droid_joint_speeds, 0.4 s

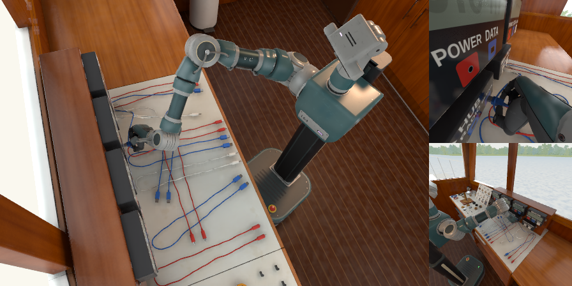R joints -66 145 27 86 -109 70 -7, 624 -404 879, 47 -19 -86, -32 -95 3, 4, tips 18 33 107, 18 59 109, 6 45 63, -10 43 56, -22 42 51. Torso joints 647. Base. Camera 810 165 1985, -36 -30 -89, -75 65 8

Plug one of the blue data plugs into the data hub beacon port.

[-0.01, 0.00, 0.00, -0.02, 0.01, -0.01, -0.01, 1.00, 0.001, 0.004, -0.002, 0.002, -0.005, -0.002, 0.000, 0.000, 0.000, 0.000, 0.000, 0.000, 0.000, 0.000, 0.000, 0.000, 0.000, 0.000, 0.000]
